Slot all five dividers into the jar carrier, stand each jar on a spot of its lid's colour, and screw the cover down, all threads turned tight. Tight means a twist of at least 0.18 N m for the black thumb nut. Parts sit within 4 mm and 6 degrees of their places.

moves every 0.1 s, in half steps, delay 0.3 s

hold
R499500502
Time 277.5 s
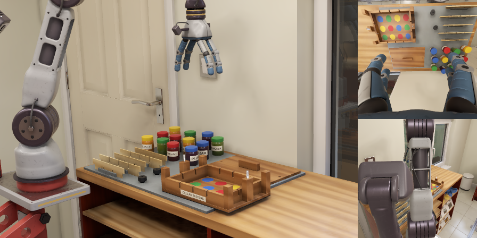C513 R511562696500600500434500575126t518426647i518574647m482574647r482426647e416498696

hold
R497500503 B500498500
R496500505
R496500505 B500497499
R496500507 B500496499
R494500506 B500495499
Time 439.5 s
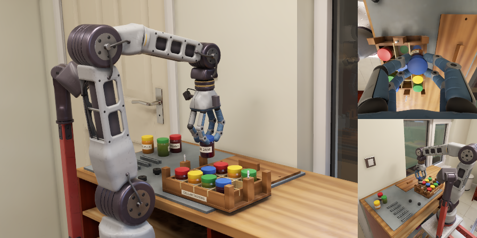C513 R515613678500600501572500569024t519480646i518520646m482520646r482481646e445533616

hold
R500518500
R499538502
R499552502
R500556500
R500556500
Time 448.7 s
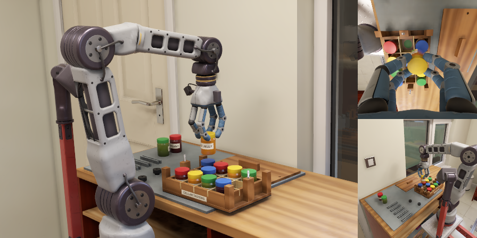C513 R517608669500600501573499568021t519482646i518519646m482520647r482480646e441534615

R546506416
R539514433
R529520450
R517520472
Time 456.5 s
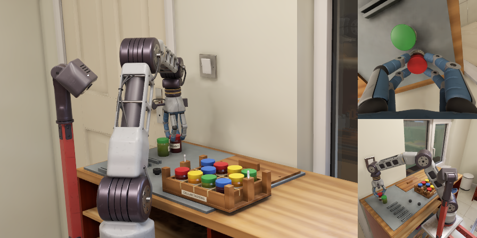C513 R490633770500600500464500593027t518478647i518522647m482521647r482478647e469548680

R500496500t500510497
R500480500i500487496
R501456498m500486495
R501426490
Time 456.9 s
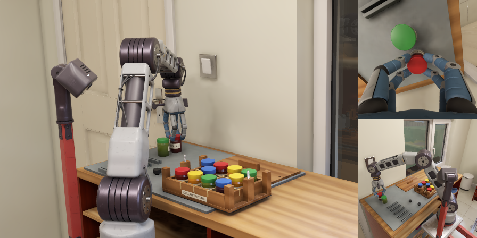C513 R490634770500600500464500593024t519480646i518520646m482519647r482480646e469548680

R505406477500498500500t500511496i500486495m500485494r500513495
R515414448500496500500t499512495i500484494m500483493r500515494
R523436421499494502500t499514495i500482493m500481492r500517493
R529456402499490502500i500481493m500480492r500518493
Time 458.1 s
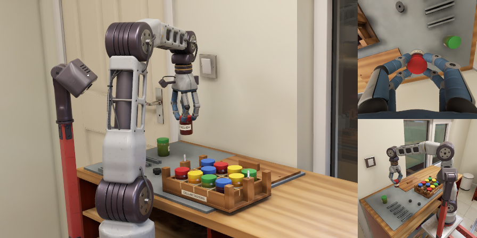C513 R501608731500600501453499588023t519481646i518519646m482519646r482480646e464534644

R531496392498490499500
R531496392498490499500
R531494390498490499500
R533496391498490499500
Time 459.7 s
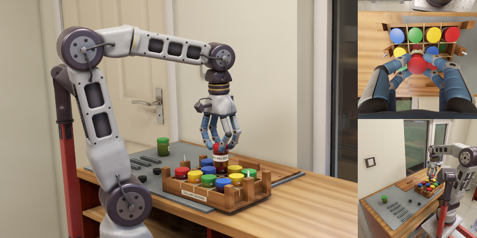C513 R524611650500600501431499573023t519481646i518519646m482519646r482480646e435535619

hold
hold
R500518500
R500538500
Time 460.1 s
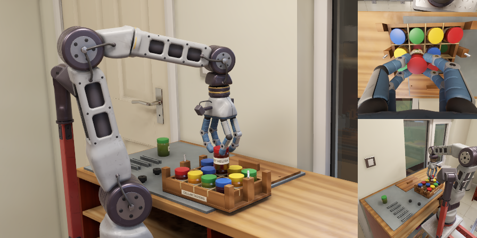C513 R524612649500600500431500573023t519481646i518519646m482519646r482480646e435535619

R500552500
R501556498
R501556498
R500550500
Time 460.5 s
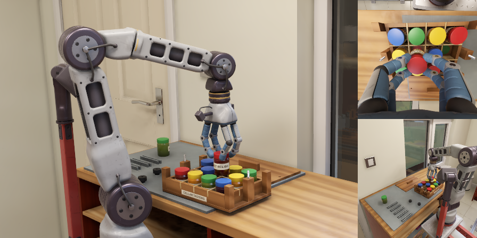C513 R524618649500600500431500573023t519481646i518519646m482519646r482480646e436534619

R500536500
R500522500
R500510500
hold
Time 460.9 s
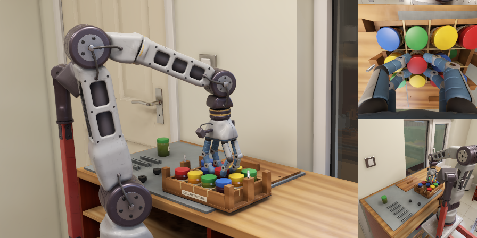C513 R524629649500600500431500573023t519481646i518519646m482519646r482480646e439534620

hold
Rt500507498i501490497m501490497r501509497
R500502500t500501500i500499500m500499500r500501500
Rt500499500i500501500m500501500r500499500
hold
R498502499t500499500i500501500m500501500
R498500499t500499500r500499500
Rt500495500i500505500m500505500r500495500
R500494500t499490500i500510500m500511500r500490500
R500470500t499487500i500513500m500515500r500484500
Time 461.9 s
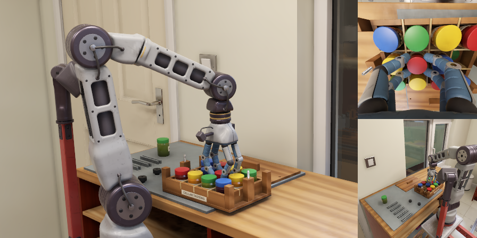C513 R524631649500600500431500573027t519479646i518521646m482521647r482478646e440534621

R498446506500502500500t500492500i500509500m500515499r500485500
R488436532500514500500t500497500i500504500m500507500r500494500
R473440563500526500500m500501500r500501500
R464460585500534500500m500497500
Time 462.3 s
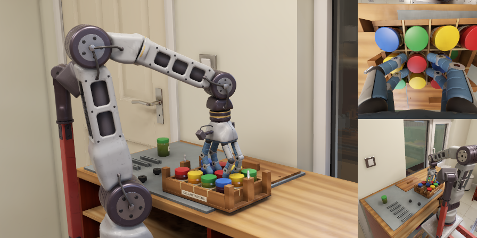C513 R524630649500600500431500573041t519471647i518528646m482527647r482472646e439534620

R460482597502540501500
R458498604501542503500m500498500
R456504604502542501500
R458506604502542501500
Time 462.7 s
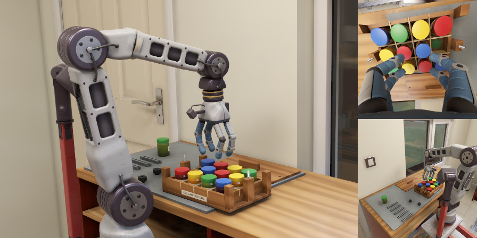C513 R519616661501600499444501583052t518466647i518534646m482536646r482464646e438534616

R458506604502542501500
R457508606502542501500
R455506605504544501500
R458506604504544501500
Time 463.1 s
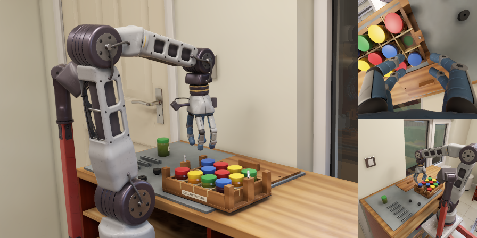C513 R510616683501600499472501596052t518466647i518534646m482534646r482465646e446533616

R458506604502542501500
R457508606501542503500
R457508606501542503500
R458508604502542501500
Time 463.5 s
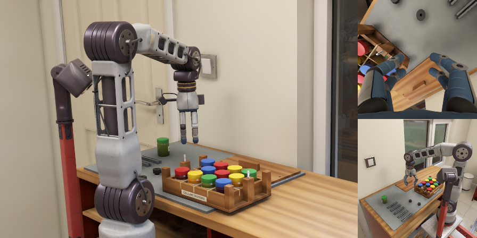C513 R501617705501600499503501600052t518466647i518534646m482534646r482465646e455532625

R458506604502544501500
R457506606502544501500
R458510604502542501500
R460514597502538501500
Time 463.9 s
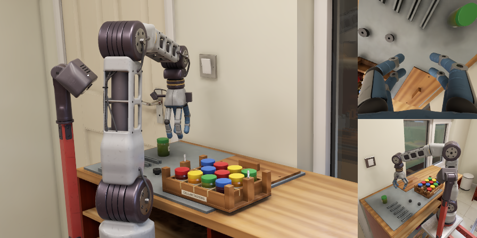C513 R492619727500600499534501594052t518466647i518534646m482534646r482465646e461534641

R466520586502534501500
R472528567502526501500
R481532546502518501500
R490528524502510501500
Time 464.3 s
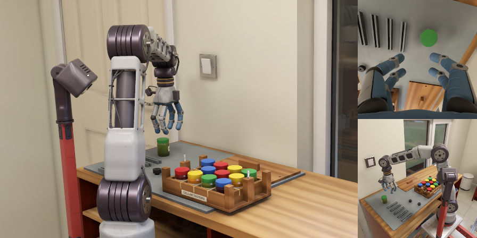C513 R484620746500600499558501581052t518466647i518534646m482534646r482465646e463538659

R497522510502504501500
hold
R499504502
hold
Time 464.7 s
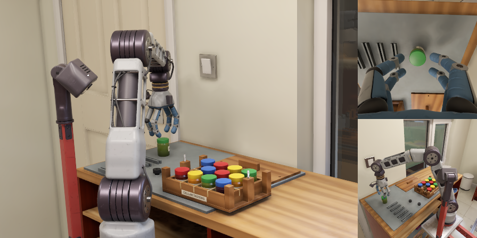C513 R479627760500600499572501569052t518466647i518534646m482534646r482465646e463542669

hold
hold
R500510500t500503500i500497500m500497500r500503500
R500520500t500505500i500495500m500495500r500504500
R499524502t500505500r500504500
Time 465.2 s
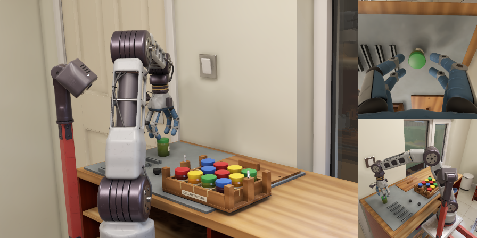C513 R479628760500600500572500569052t518466647i518534646m482534646r482465646e463542669

R497520501t500505500i500495500m500495500r500504500
R498514499t500505500i500495500m500495500r500504500
R500508500t500505500i500495500m500495500r500504500
Rt500505500i500495500m500495500r500504500
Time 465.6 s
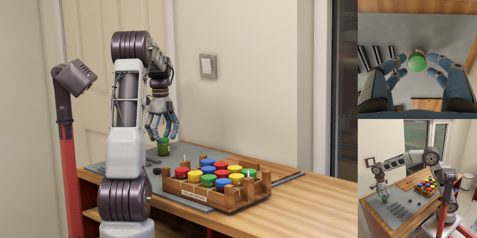C513 R479632760500600500572500569043t518471647i518530646m482530646r482469646e463542670

Rt500505500i500495500m500495500r500504500
Rt500505500i500495500m500496500r500504500
Rt500505500i500495500m500496500r500504500
Rt500500499i500495500m500501500r500504500
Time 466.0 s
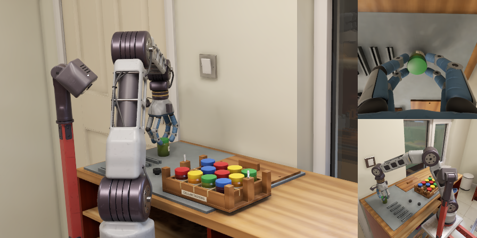C513 R478633760500600500572500569032t518476647i518524646m482525646r482473646e463542671

Rt500499500i500499500r500504501
Rt500504499i500496499m500495499r500503500
Rt500511497i500488495m500487496r500511496
Rt500512496i500485494m500484495r500514495
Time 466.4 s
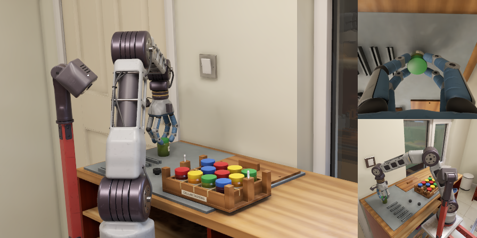C513 R478633760500600500572500569025t518479647i518520647m482523647r482477646e463542671

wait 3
Ri500487496
R500498500
R500482500
R501462498
R504438487
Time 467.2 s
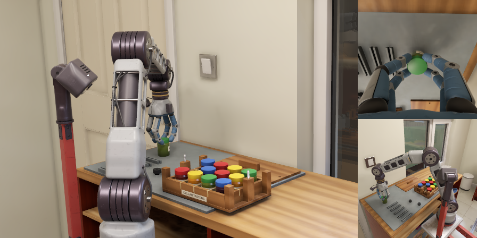C513 R478633760500600500572500569021t519482646i518518646m482521646r482479646e463542671

R510422470
R517424442t499511496i500485494m500484494r500515495
R524444419t499512495i500483493m500482493r500517494
R529462404t500514495i500481492m500480492r500518493
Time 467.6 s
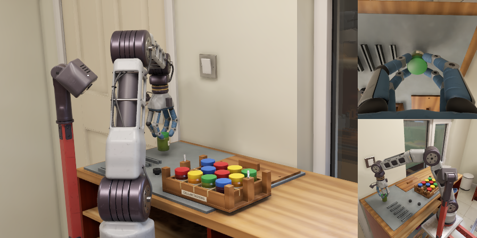C513 R479626759500600500572500569020t519482646i518518646m482521646r482479646e463541668

R530472400i500482493
R530478400
R531482399r500518493
R531482399498502499500
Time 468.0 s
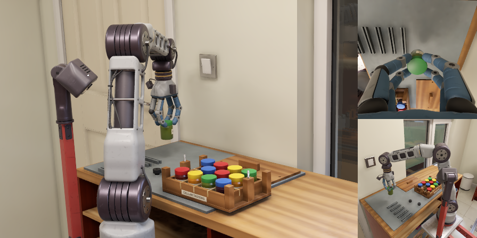C513 R483613744500600500572500569020t519482646i518518646m482520646r482479646e462536652

R531482399
R531484399
R531484399
R531484399
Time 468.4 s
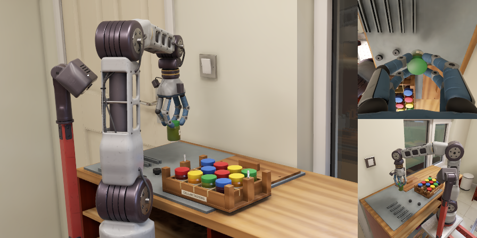C513 R490609722500600501572500569019t519483646i518518646m482520646r482479646e458533633

R531484399
R531488399
R531496399
R528506406
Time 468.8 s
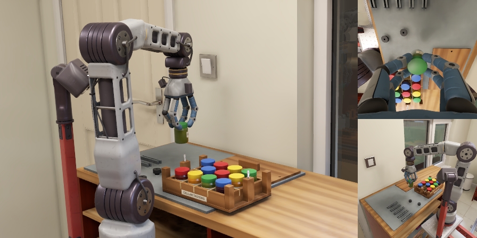C513 R496606700499600501573500569019t519483646i518518646m482520646r482479646e451533617

R526516418
R520528439
R513534460
R507530479
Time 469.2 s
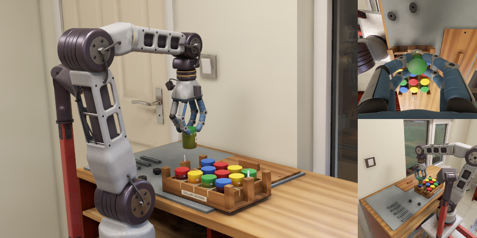C513 R502605679499600501573500569019t519483646i518518646m482520646r482479646e439535608

R504520493
R503510499
R500504500
hold
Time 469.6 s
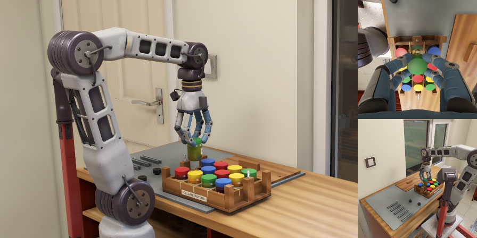C513 R505611669499600500573500569019t519483646i518518646m482520646r482479646e434536607

Rt499512495i501482493m501480492r501518493
hold
Ri501482493m501480492r501518493
Ri501482493m501480492r501518493
Ri501482493m501480492r501518493
R500500500i501482493m501480492r501518493
R499514504i501482493m501480492r501518493
R498532506i501482493m501480492r501518493
R499548504i501482493m501480492r501518493
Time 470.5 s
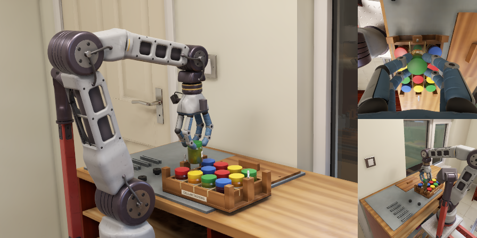C513 R506613669500600500573500569019t519483646i518518646m482520646r482479646e434536607

R499558502i502482493m501480492r502518493
R499556502i502482493m502480492r502518493
R500550500t498512495i502482493m502480492r502518493
R500536500i502482493m502480492r502518493
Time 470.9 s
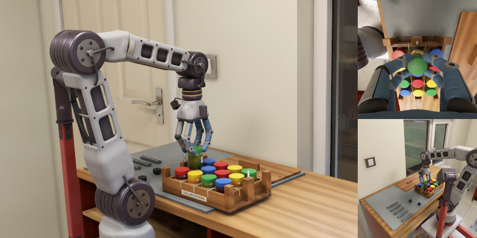C513 R505617669500600500573500569019t519483646i518517646m482520646r482479646e436536608

R500522500i502482493m502480492r502518493
R500510500t499513495i502483494m502480493r502517494
Ri502483493m502480492r502517494
Ri502483493m502480492r502517494
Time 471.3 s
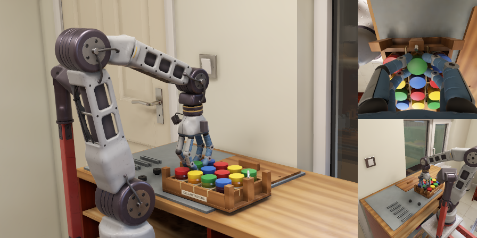C513 R505630670500600500573500569019t519483646i518517646m482520646r482479646e438535611

Ri502483493m502480492r502517494
Rt499510496i501486495m501484494r501514495
Rt500504499i501495499m501494499r501505499
Rt500499500i500501500m500500501r500500501
R500500500m500501500r500499500
hold
Rt500499500i500501500m500501500
R500500500t500498500i500502500m500502500r500498500
R500498500t499492500i500508500m500507500r500493500
R500496500t499488500i500512500m500511500r500489500
R500476500t499491500m500512500r500488500
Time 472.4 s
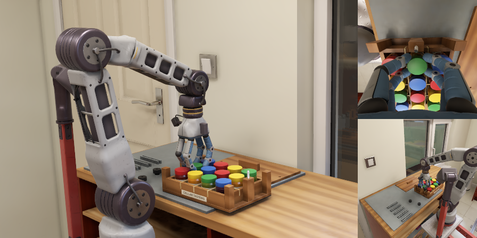C513 R505631670500600500573500569023t519480646i518519646m482522646r482477646e439535611

R505456504t500497500i500505500m500510500r500490500
R529454522i500501500m500505500r500497500
R559466544i500499500m500498500r500503500
R576488558m500495500r500505500
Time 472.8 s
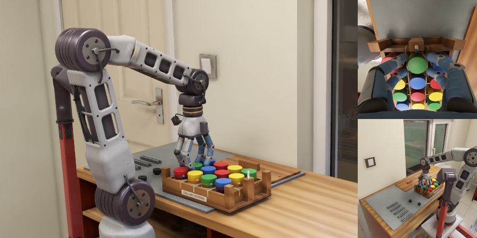C513 R505629670500600500573500569044t518469646i518530646m482531646r482468646e438535610

R581504562500502500500r500505500
R583514562
R583516562501502498500
R583518562501502498500
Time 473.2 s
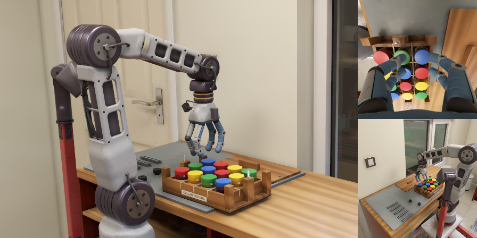C513 R514621676500600500573500569045t518470646i518530646m482534646r482466646e447533618

R581520562
R573524555
R562528547501502498500
R547532536
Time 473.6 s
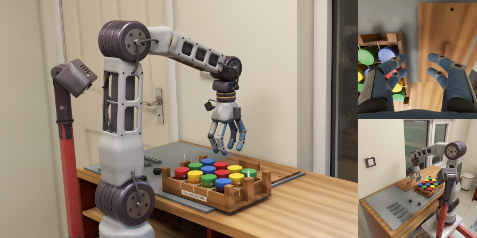C513 R534625691500600500574501568044t518470646i518530646m482531646r482470646e464533633

R532534525
R517528514
R506520506
R502510501
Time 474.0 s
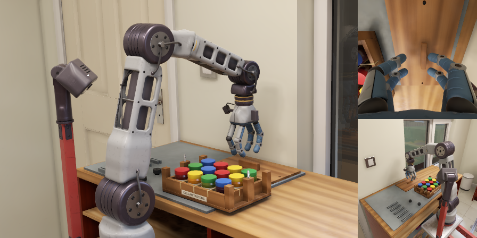C513 R546630700500600499574501567044t518470646i518530646m482531646r482470646e478536644

R500504500
R500500500
hold
hold
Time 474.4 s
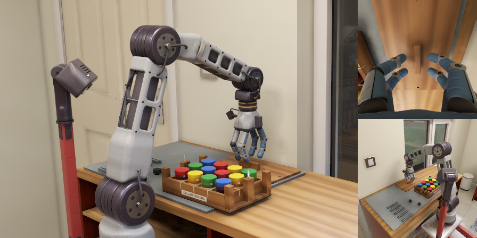C513 R550635703500600500574500567044t518470646i518530646m482531646r482470646e481538647

R499514502t500503500i500498500m500498500r500502500
R499528504t500505500i500496500m500496500r500504500
R499532504i500496500m500496500r500504500
R499528502t500505500i500496500m500496500r500504500
R500522500t500505500i500496500m500496500r500504500
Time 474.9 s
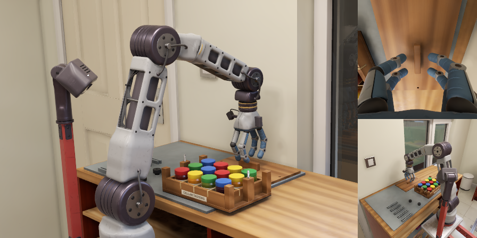C513 R550636703500600500575500567043t518471646i518530646m482530646r482470646e481538647

R500512500t500505500i500496500m500496500r500504500
Rt500505500i500496500m500496500r500504500
Rt500504500i500496500m500496500r500504500
Rt500504500i500496500m500496500r500504500
